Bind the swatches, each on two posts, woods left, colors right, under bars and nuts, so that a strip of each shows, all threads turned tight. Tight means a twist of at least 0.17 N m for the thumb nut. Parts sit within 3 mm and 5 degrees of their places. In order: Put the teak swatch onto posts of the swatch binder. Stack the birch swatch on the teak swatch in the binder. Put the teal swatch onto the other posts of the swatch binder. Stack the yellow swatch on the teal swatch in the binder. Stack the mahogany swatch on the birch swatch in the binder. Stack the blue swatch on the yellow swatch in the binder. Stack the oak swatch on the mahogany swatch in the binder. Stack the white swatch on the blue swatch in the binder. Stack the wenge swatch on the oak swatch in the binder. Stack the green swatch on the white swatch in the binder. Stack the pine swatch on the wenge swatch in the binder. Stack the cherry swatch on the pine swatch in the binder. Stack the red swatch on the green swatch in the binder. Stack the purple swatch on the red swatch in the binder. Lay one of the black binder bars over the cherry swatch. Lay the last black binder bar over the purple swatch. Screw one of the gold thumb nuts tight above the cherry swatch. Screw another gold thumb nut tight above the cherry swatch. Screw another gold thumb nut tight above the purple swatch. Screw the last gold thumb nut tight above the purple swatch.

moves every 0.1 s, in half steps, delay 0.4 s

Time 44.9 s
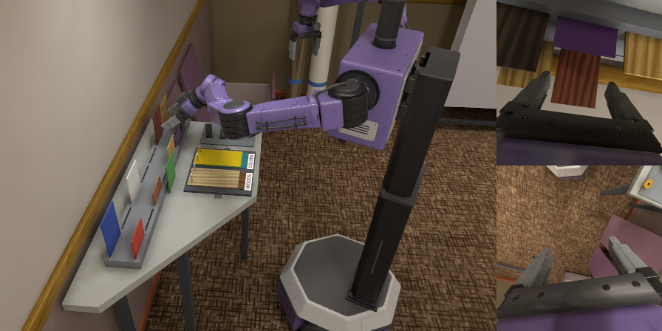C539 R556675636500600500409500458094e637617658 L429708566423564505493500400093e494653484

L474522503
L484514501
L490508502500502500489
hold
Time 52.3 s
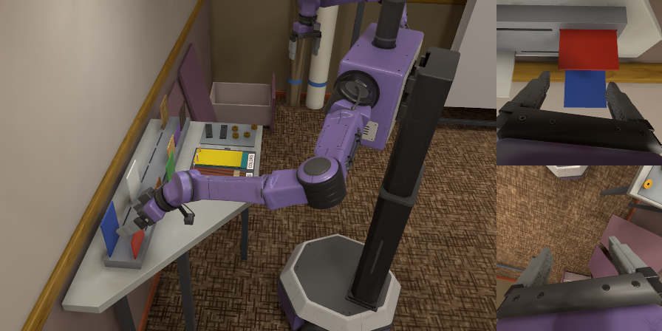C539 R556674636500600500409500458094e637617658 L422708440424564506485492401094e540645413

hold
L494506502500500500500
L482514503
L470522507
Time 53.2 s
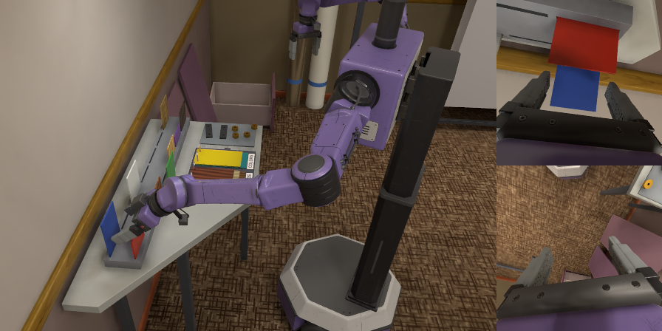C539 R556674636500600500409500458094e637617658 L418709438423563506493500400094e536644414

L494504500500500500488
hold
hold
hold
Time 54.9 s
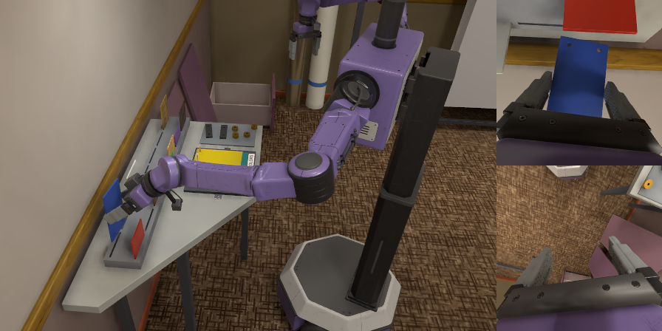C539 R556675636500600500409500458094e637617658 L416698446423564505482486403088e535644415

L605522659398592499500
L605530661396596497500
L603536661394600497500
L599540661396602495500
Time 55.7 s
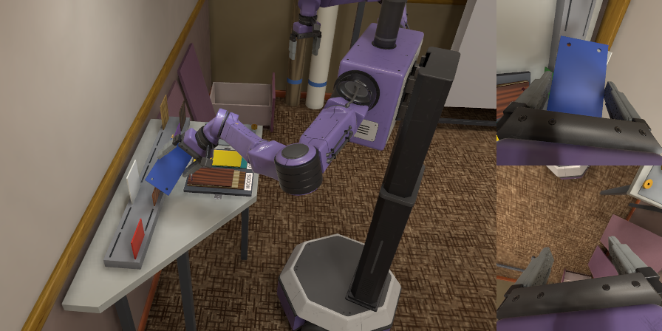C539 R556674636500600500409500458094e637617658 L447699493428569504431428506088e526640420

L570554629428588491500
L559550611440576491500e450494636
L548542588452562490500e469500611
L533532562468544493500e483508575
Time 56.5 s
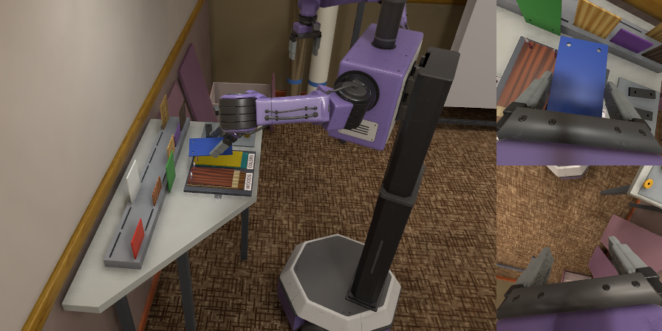C539 R556675636500600500409500458094e637618658 L473715539439579504496492600088e494634463

hold
L500502498
L502506496
L502510496
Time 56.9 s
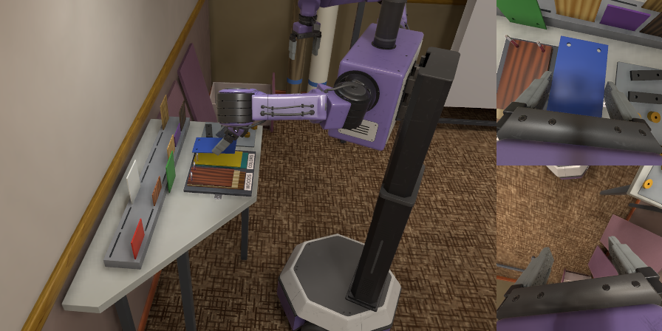C539 R556675636500600500409500458094e637617658 L475718543441581504507500600088e493634468

L500516498
L500522500
L500528500
L500536500
L500540500
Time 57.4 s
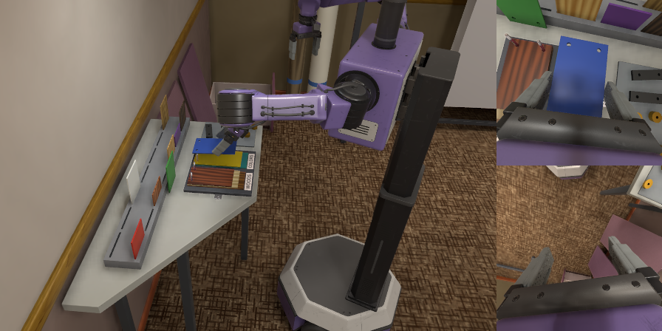C539 R556675636500600500409500458094e637617658 L476718543441581504507500600088e493634468

L500540500
L500532500500502500500
L500520500e500514500
hold
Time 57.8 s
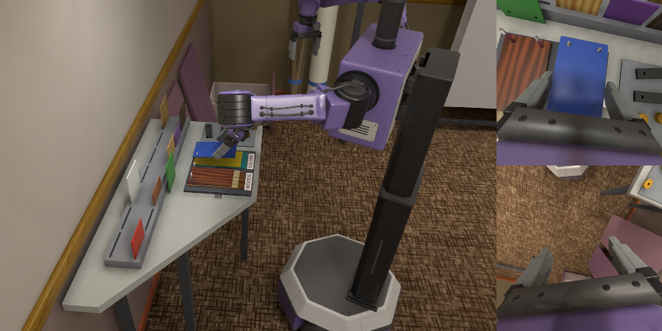C539 R556675636500600500409500458094e637617658 L475723543441581504507500600088e493636470

hold
hold
L500500500
hold
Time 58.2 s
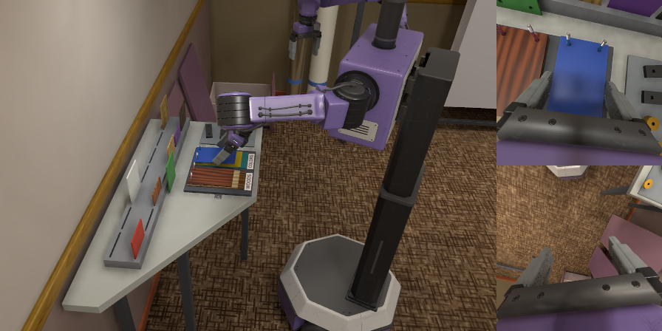C539 R556675636500600500409500458094e637617658 L475729543441581504508500600088e493639471

L500500500500500500510
hold
hold
hold
L500494500
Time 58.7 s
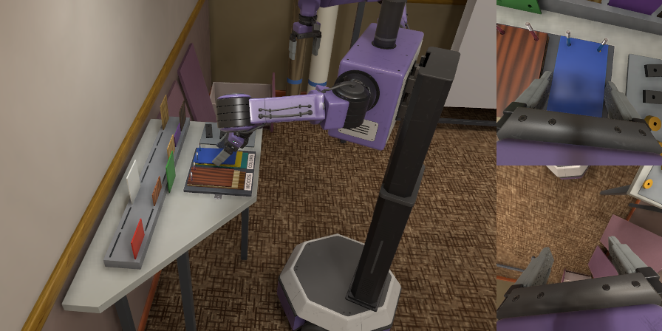C539 R556675636500600500409500458094e637617658 L476729543441581505508500600088e493640471

L500482500
L496468504508488500500
L485454513524466499500
L471444527544440500500e500494500
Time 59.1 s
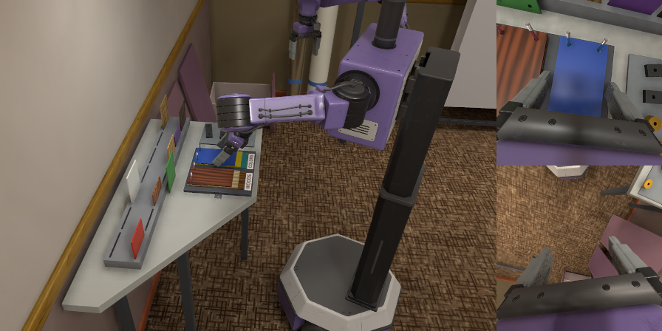C539 R556675636500600500409500458094e637617658 L476729543441581505508500600094e493640471

L456438540562416501500e498500508
L444434552576398501500e497504518
L431430561584390502500e497500532
L423430571588386502500e496500546
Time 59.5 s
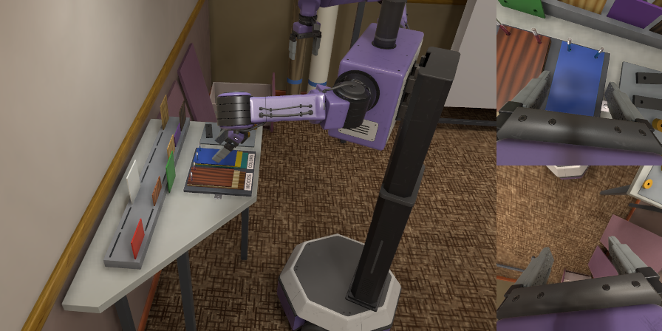C539 R556675636500600500409500458094e637617658 L474724544441581504497493600094e493638470

L418430578592386504500e495502558
L416434584594386504500e497504568
L414440586596388506500e501506574
Re498502500 L414448586598390508500e506514580
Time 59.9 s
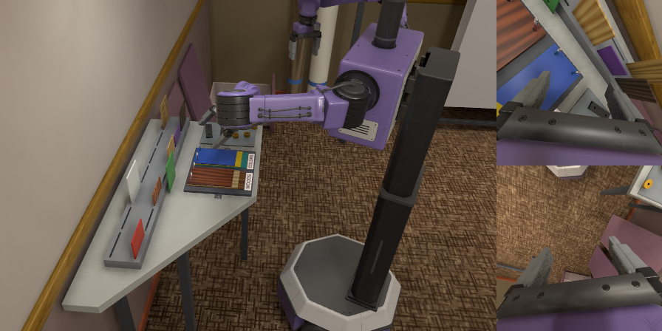C539 R556675636500600500409500458094e637617658 L464713553438578503446454571094e493638473

L418460586600392508500e510518585
L426474585602396509500e516528581
Re498500500 L432488581604400511500e520534583
L443506573600408510500e525538577
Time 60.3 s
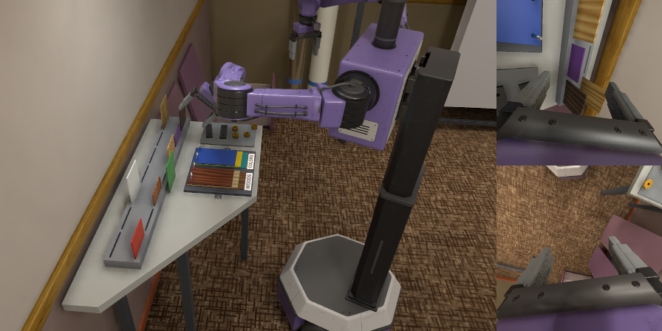C539 R556675636500600500409500458094e637617658 L450702567434575501425434493094e492638484

L455526566592422512500e527544569
L467540557576440511500
L480548545558460511500
L491544532538478508500
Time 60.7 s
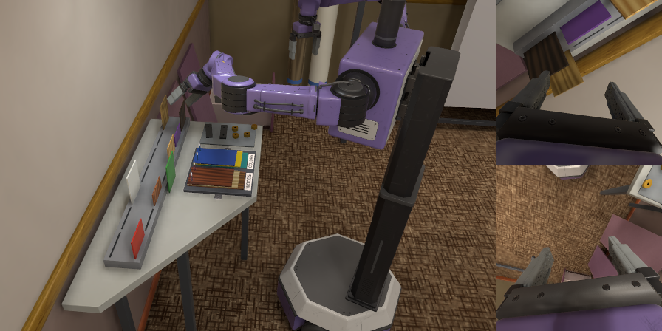C539 R556674636500600500409500458094e637617658 L437697581429570501457457420094e494642498

L497528518520490505500
hold
L500502502
hold
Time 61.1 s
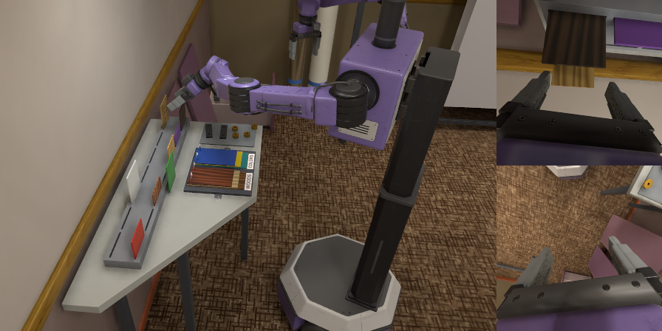C539 R556675636500600500409500458094e637617658 L432704590424565504491495401094e499649509

hold
L488510501
L476520503
L464530504
L462530504
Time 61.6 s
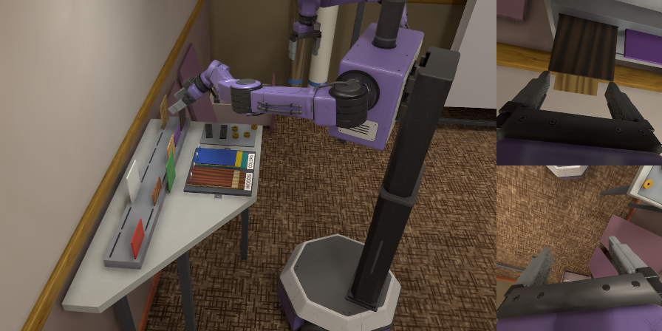C539 R556675636500600500409500458094e637617658 L431706591423563505493500400094e500651511

L466528504
L474522503
L482514501
L490508500500502500488
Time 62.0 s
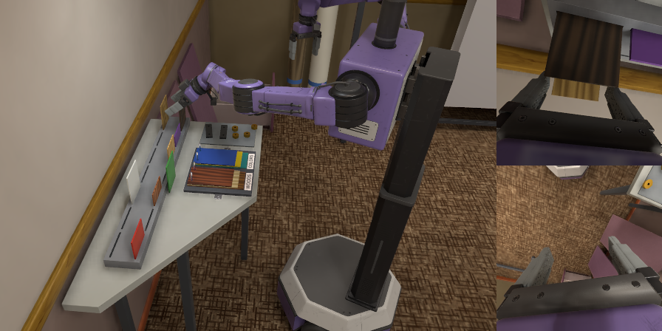C539 R556675636500600500409500458094e637617658 L427710592423563505493500400094e502652514

hold
L498500500500500500500
hold
L500498500
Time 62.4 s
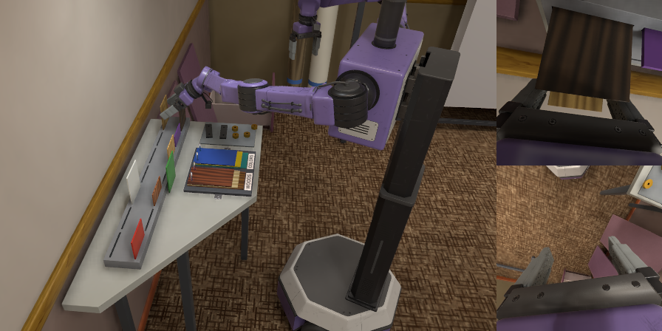C539 R556675636500600500409500458094e637617658 L423713592423563505493500400094e506654519

L500488500500500500492
L500472500
L500446500
L500426496498502500500e475470473
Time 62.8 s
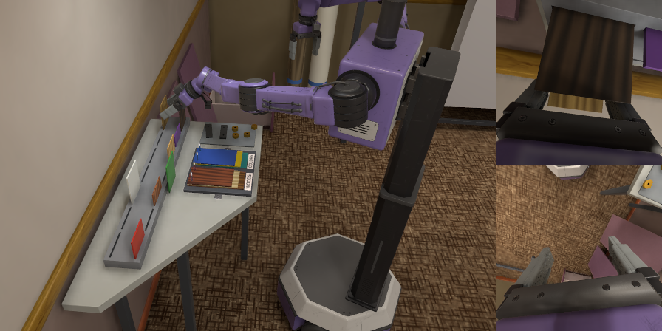C539 R556675636500600500409500458094e637617658 L423713592423563505493500400088e506655520

L509416486486512501500
L517418469468526503500
L530426447446544502500
L541438430428558501500
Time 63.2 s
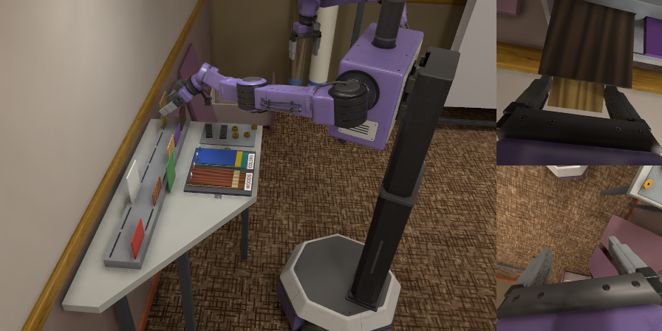C539 R556675636500600500409500458094e637617658 L423708593423563506493500400088e505653519

L556456410414572500500e461450386
L567476397402582500500e469458379
Re500500500 L577496383396590497500e480462373
L584516374392594497500e490468375
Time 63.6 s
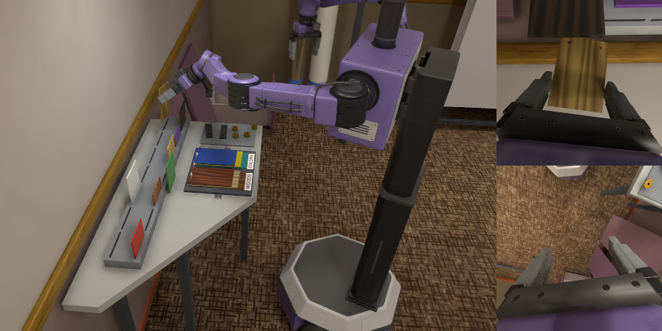C539 R556675636500600500409500458094e637617658 L426695587423564506476481405088e498646509

L590534364390598495500e500472372
L594550360392602493500e510478370
L594562358394604493500e518486375
Re498500500 L594570360396606493500e525498379
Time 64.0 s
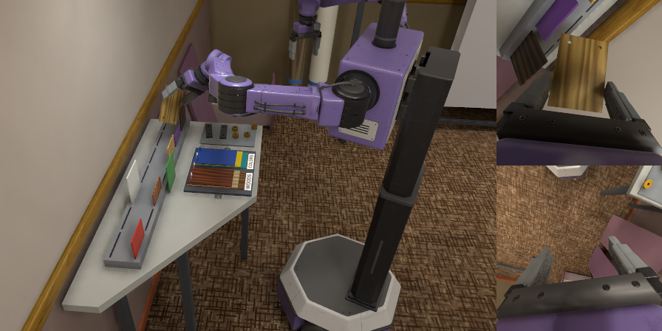C539 R556675636500600500409500458094e637617658 L437690570426567506440439449088e493638489

L592576364400608494500e533502387
L588578370402608494500e539510394
L579574381410604494500e542512404
L573570395418596494500e542514414
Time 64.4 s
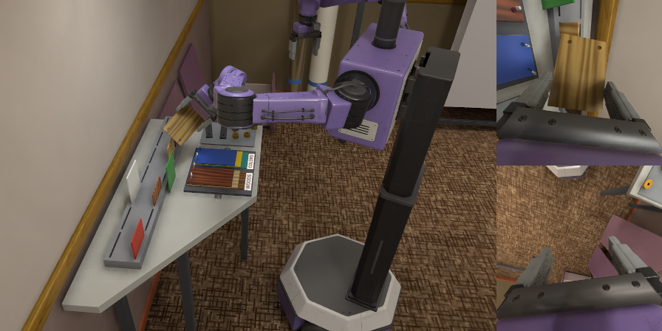C539 R556674636500600500409500458094e637617658 L453698548432573505432434531088e494634467

L560560413432584495500e541516428
L547548432448568496500
L528530459468542497500
L513514481484520499500
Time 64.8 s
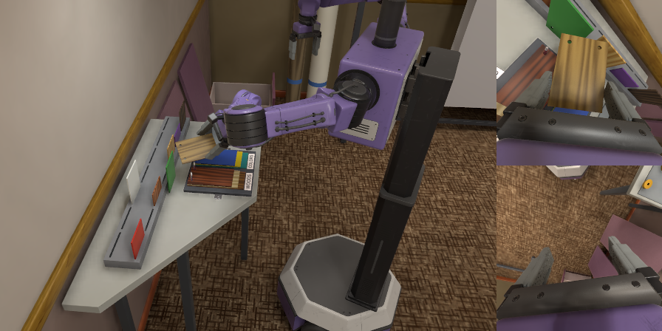C539 R556675636500600500409500458094e637617659 L467710526437578505470471591088e500634448

L504504494494506500500
hold
hold
hold
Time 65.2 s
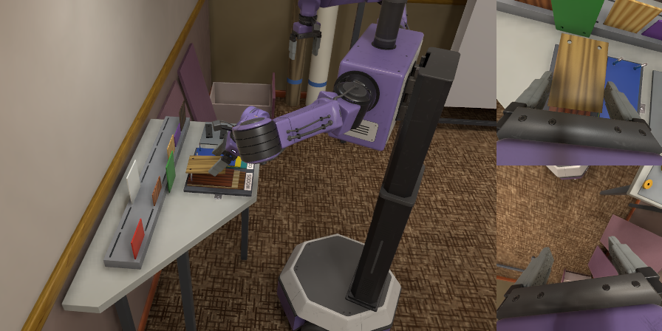C539 R556674636500600500409500458094e637618658 L475718516441581505506498600088e506637438

L500502498
L500504498
L500510500
L500514500
L500520500
L500526500
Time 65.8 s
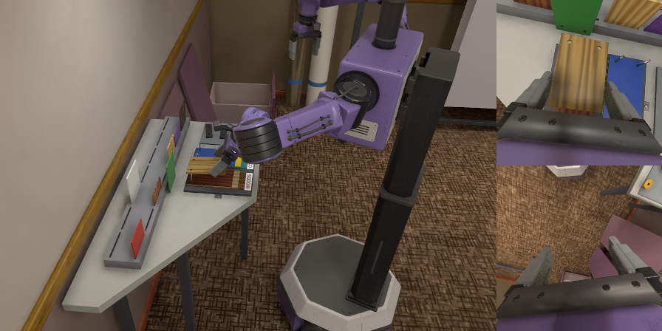C539 R556675636500600500409500458094e637618658 L475718515441581504507500600088e506637438

L500532500
L500536500
L500534500
L502530500
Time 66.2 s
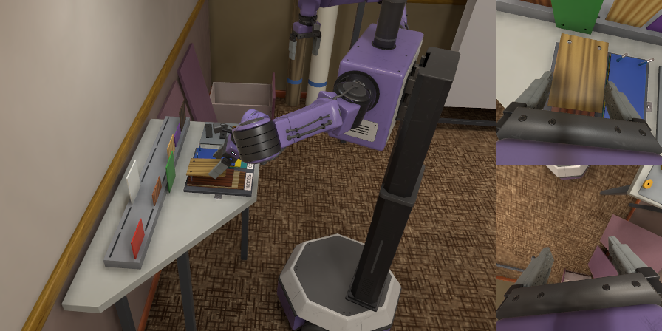C539 R556675636500600500409500458094e637618658 L475720515441581504507500600088e506637438

L502520500
hold
hold
hold
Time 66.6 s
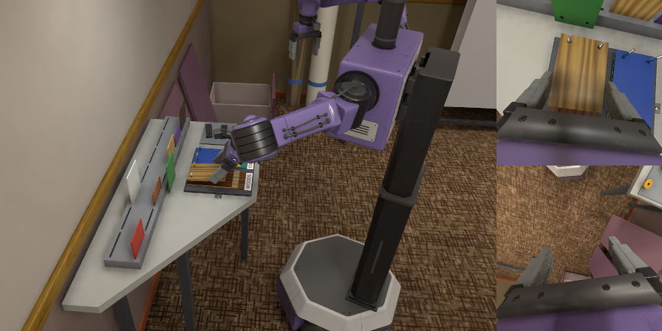C539 R556675636500600500409500458094e637618658 L475726515441581504507500600088e504639441

L500500500500500500510
hold
hold
hold
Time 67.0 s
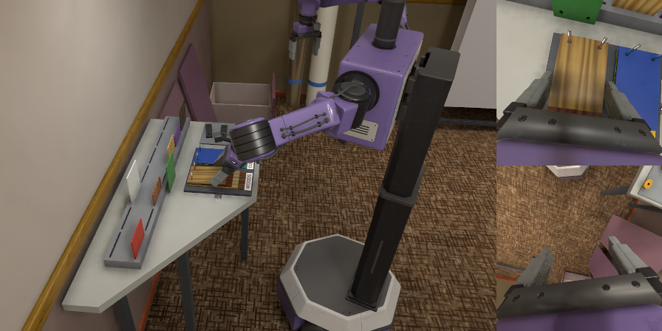C539 R556675636500600500409500458094e637618658 L475728515441581504507500600088e503639442

L500498500
L500488500
L498476500502498500500
L490460496514482499500
L480450489530460499500
L465440480548434498500
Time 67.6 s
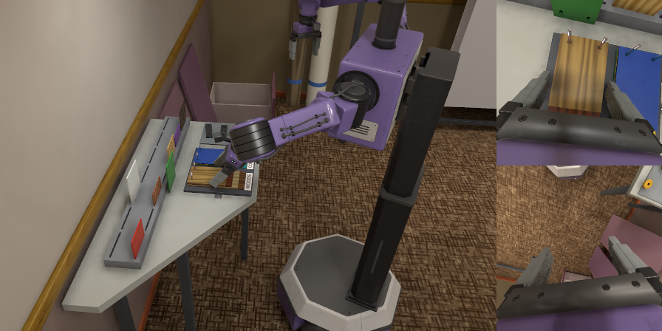C539 R556675636500600500409500458094e637618658 L475728515441581504507500600094e503639442

L453436476564416497500
L441432469576400495500
L432430465584390496500
L424432459588386496500
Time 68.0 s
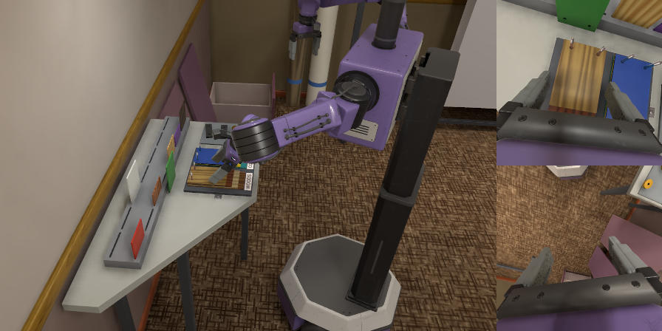C539 R556675636500600500409500458094e637618658 L474723515441581505498493600094e506638439

L416434456590386498500
L412442454590386498500
L410450454592386500500
L410460454594388502500
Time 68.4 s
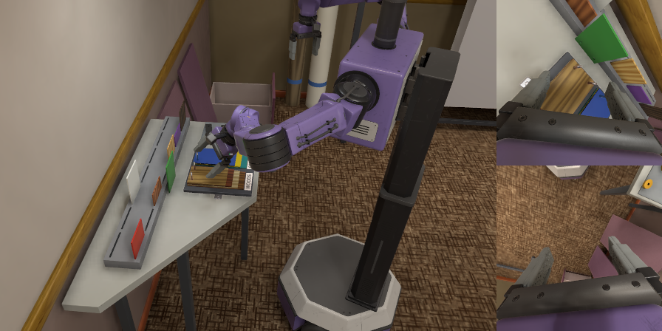C539 R556675636500600500409500458094e637618658 L465712510440580505449457574094e512637431

L410474454596390502500
L412490456596394504500
L418506458596398506500
L426524463590410510500
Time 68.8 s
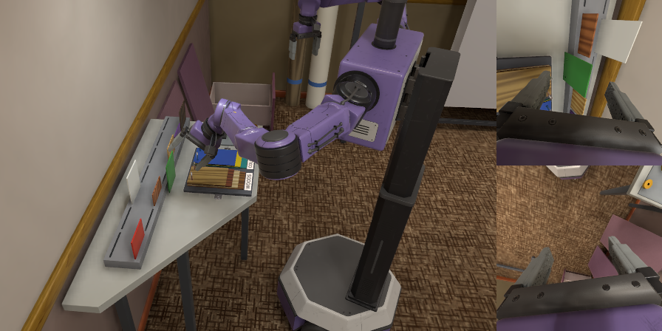C539 R556675636500600500409500458094e637618658 L450702503437578505422437499094e518637426

L434538465582422512500
L445544472565438513500
Re500498500 L459544478551454512500e490516510
L476532489532474509500
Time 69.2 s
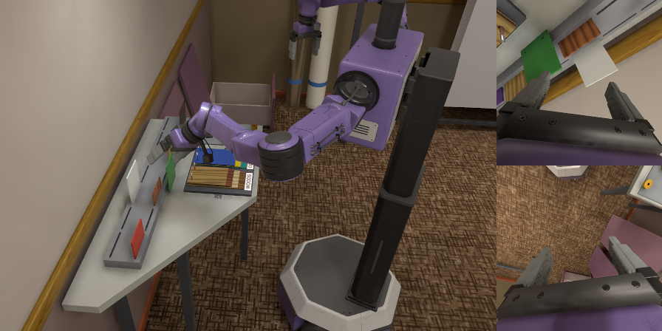C539 R556675636500600500409500458094e637618658 L435699495432573505449458425094e518638425

L490518496516488505500
L498506500
hold
hold
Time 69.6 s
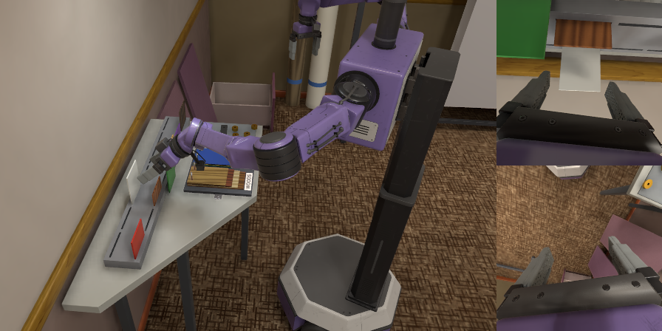C539 R556675636500600500409500458094e637618658 L425705490425566505488494401094e517639426

hold
L488510501
L476520503
L464528504
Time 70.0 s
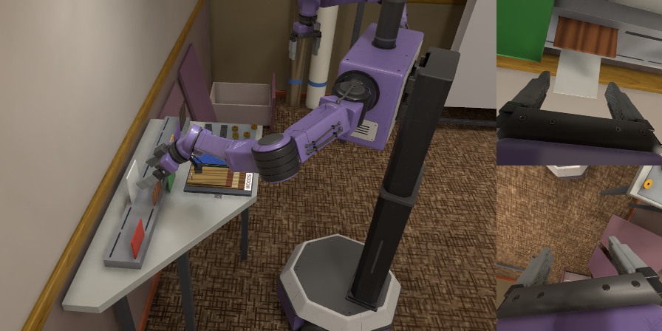C539 R556675636500600500409500458094e637618658 L424707489423564506493500400094e516640427

L462530506
L466526506
L474522503
L484514501
L492508500500500500488
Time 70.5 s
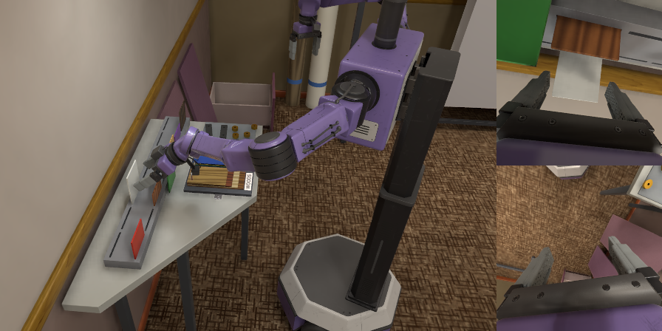C539 R556674636500600500409500458094e637618658 L421710489423564505493500400094e514640429

L496502500
hold
hold
L500498500
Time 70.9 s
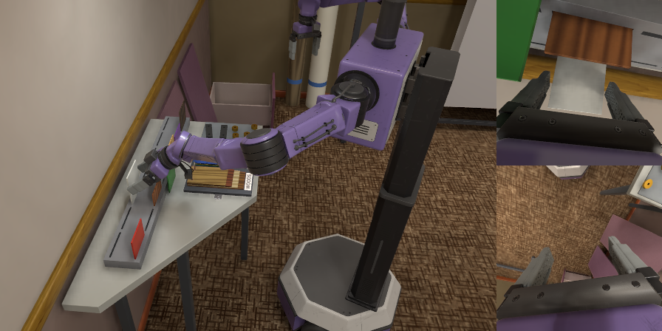C539 R556675636500600500409500458094e637618658 L416714490423564505493500400094e510641433

L500486500500500500492
L500470500
L500446500
L502428502496504500500
L512416509476520499500
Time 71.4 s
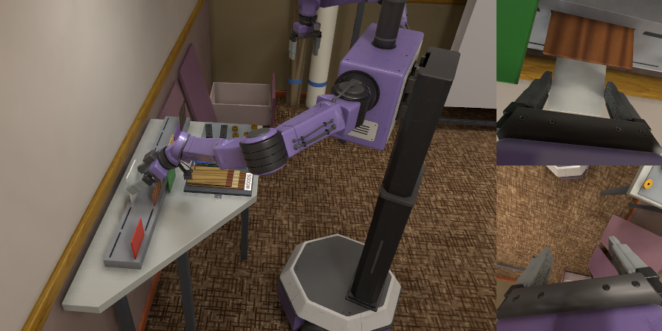C539 R556675636500600500409500458094e637618658 L415715490423564505493500400088e510641434

L527412517452542498500
L547418532424566499500
L564426545406582498500
L581444560394594497500
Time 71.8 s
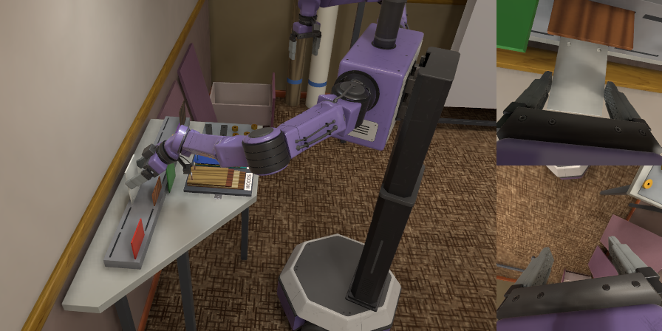C539 R556675636500600500409500458094e637618658 L415707490423564506493500400088e511639432

L595462572392600495500
L608490585392604495500e481486521
L618514597394604493500e466484539
L625542608398606495500e453484556
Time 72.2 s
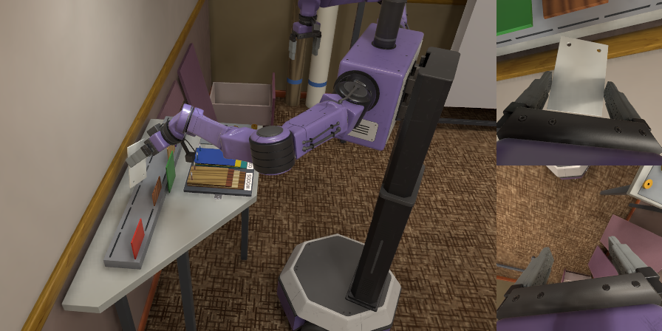C539 R556675636500600500409500458094e637618658 L422693494426567506462466414088e514636429

L627562614400608496500e440480579
L627582616402612496500e433480601
L621592614404614496500e433484617
L611596605406614496500e438492629
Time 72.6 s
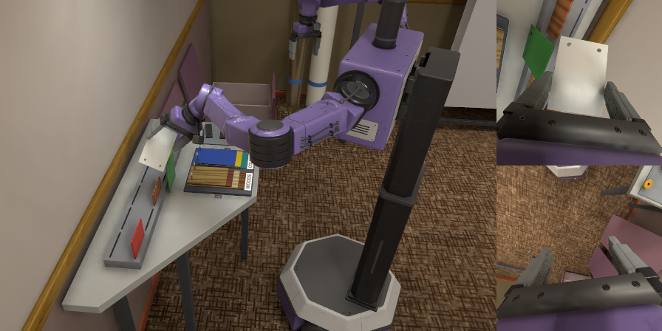C539 R556675636500600500409500458094e637618658 L438689508431572505428433481088e512633431

L598590594410614496500e450498630
L579578578420604498500e465500619
L561564559434590499500e478506597
L538540536458558500500
